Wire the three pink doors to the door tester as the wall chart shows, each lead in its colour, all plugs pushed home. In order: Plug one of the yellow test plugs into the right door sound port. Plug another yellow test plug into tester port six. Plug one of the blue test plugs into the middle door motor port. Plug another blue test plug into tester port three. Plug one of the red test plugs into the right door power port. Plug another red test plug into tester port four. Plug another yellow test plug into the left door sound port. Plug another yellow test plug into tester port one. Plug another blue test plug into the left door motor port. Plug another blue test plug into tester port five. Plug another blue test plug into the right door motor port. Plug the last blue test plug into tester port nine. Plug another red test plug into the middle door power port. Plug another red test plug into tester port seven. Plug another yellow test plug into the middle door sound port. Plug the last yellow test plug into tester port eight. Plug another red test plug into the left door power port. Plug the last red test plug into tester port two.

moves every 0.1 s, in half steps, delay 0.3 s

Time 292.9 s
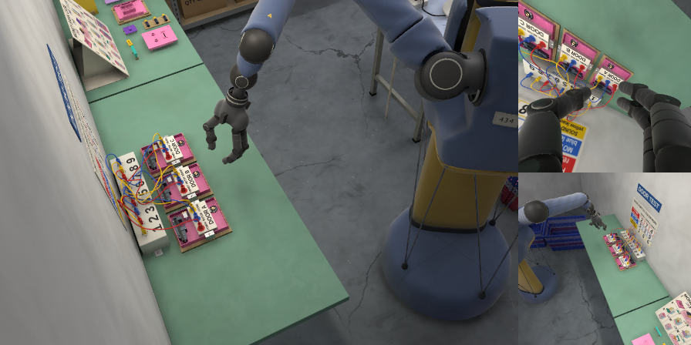C551 R448780498465592481576516437045t500465677i515533678m485533678e528667606

hold
R502498498
hold
hold
hold
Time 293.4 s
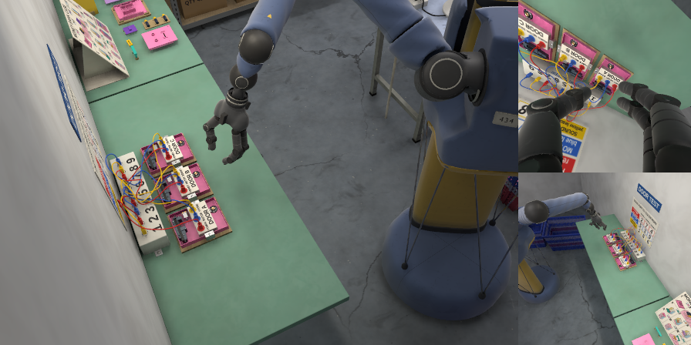C551 R448781498465592481576516437045t500465677i515533678m485533678e528667606

hold
hold
hold
hold
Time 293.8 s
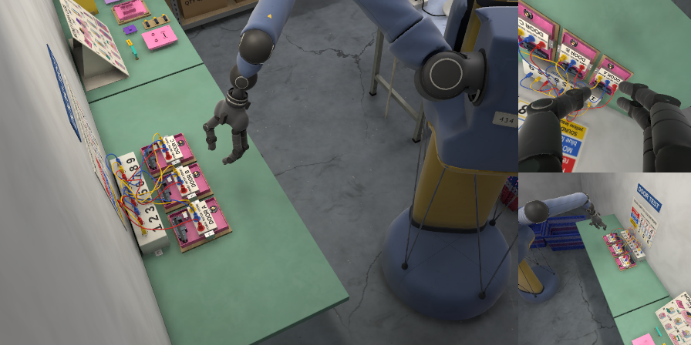C551 R448781498465592481576516437045t500465677i515533678m485533678e528667606

hold
hold
hold
hold
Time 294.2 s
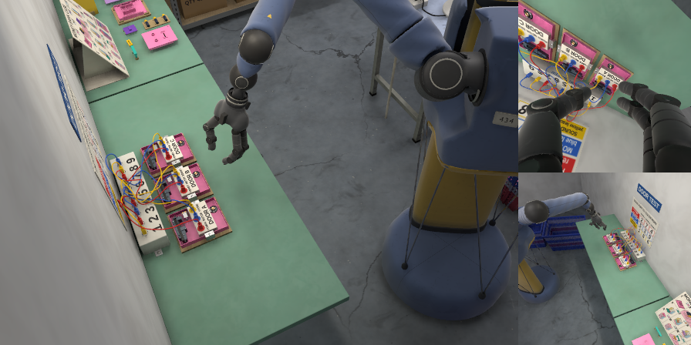C551 R448781498465592481576516437045t500465677i515533678m485533678e528667606

done
